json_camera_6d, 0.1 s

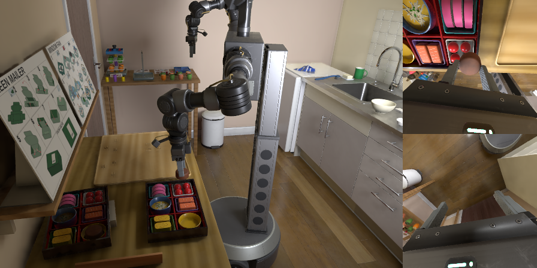R -58 -533 2039, -2 90 43, -11 43 -90, 110. L -76 139 1207, 8 89 44, 3 -44 90, 48. Base. Camera 753, 2 -90 -43
{"right": {"position": [-0.058, -0.533, 2.039], "rotation": [0.993, 0.066, -0.095, -0.114, 0.428, -0.897], "gripper": 0.110}, "left": {"position": [-0.076, 0.139, 1.207], "rotation": [-0.996, 0.061, 0.064, 0.031, -0.442, 0.896], "gripper": 0.048}, "base": [0.000, 0.000, 0.000]}

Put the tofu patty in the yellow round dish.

{"right": {"position": [-0.059, -0.533, 2.039], "rotation": [0.993, 0.066, -0.095, -0.114, 0.429, -0.896], "gripper": 0.110}, "left": {"position": [-0.066, 0.167, 1.155], "rotation": [-0.995, 0.054, 0.079, 0.048, -0.434, 0.900], "gripper": 0.048}, "base": [0.000, 0.000, 0.000]}
